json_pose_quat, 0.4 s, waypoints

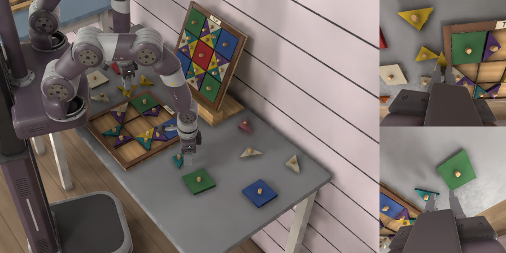R 426 -307 79, 0 1 -100, -23 -97 -1, 32. L 324 149 79, 0 0 -100, 6 -100 0, 13. Base. Camera 29 -1441 1389, 24 68 -69, 95 -33 1
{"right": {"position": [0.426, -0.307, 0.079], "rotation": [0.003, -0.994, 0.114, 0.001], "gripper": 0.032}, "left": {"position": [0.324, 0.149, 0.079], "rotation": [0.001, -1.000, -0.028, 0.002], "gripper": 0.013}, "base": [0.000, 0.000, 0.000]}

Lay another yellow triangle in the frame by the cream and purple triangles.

{"right": {"position": [0.445, -0.354, 0.075], "rotation": [0.001, -0.998, 0.062, 0.000]}, "left": {"position": [0.304, 0.057, 0.076], "rotation": [0.002, -0.995, 0.099, 0.002], "gripper": 0.000}, "base": [0.000, 0.000, -0.001]}
